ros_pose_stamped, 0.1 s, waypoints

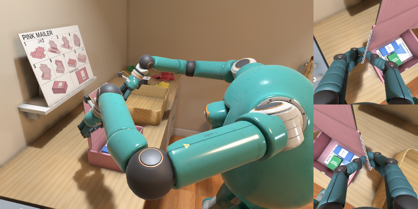R 608 -145 186, 49 30 -82, 54 -84 1, 0, tips 0 -6 145, 12 7 146, -12 12 147. L 605 139 189, 50 -29 -82, -51 -86 0, 0, tips 0 7 145, 12 -7 146, -12 -10 147. Base. Camera 239 728 635, 18 -88 -44, -97 -23 7
right_pose: {position: {x: 0.6080, y: -0.1451, z: 0.1865}, orientation: {x: -0.916, y: -0.270, z: -0.288, w: 0.077}}
right_gripper: {position: 0.0000}
right_thumb: {thumb_x: 0.0000, thumb_y: -0.0062, thumb_z: 0.1448}
right_index: {index_x: 0.0115, index_y: 0.0072, index_z: 0.1465}
right_middle: {middle_x: -0.0115, middle_y: 0.0116, middle_z: 0.1469}
left_pose: {position: {x: 0.6045, y: 0.1390, z: 0.1889}, orientation: {x: 0.919, y: -0.251, z: 0.293, w: 0.079}}
left_gripper: {position: 0.0000}
left_thumb: {thumb_x: 0.0000, thumb_y: 0.0073, thumb_z: 0.1452}
left_index: {index_x: 0.0115, index_y: -0.0065, index_z: 0.1459}
left_middle: {middle_x: -0.0115, middle_y: -0.0100, middle_z: 0.1474}
base: {forward: 0.0000, left: 0.0000, turn_left: 0.000}

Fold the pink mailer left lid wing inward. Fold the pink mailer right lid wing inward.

right_pose: {position: {x: 0.5941, y: -0.1187, z: 0.1855}, orientation: {x: -0.950, y: -0.007, z: -0.311, w: -0.004}}
right_thumb: {thumb_x: 0.0000, thumb_y: 0.0025, thumb_z: 0.1404}
right_index: {index_x: 0.0115, index_y: -0.0011, index_z: 0.1427}
right_middle: {middle_x: -0.0115, middle_y: 0.0009, middle_z: 0.1430}
left_pose: {position: {x: 0.5920, y: 0.1141, z: 0.1856}, orientation: {x: 0.951, y: 0.016, z: 0.309, w: -0.005}}
left_gripper: {position: 0.0005}
left_thumb: {thumb_x: 0.0000, thumb_y: -0.0022, thumb_z: 0.1409}
left_index: {index_x: 0.0115, index_y: -0.0012, index_z: 0.1437}
left_middle: {middle_x: -0.0115, middle_y: 0.0028, middle_z: 0.1419}
base: {forward: -0.0001, left: -0.0006, turn_left: -0.001}
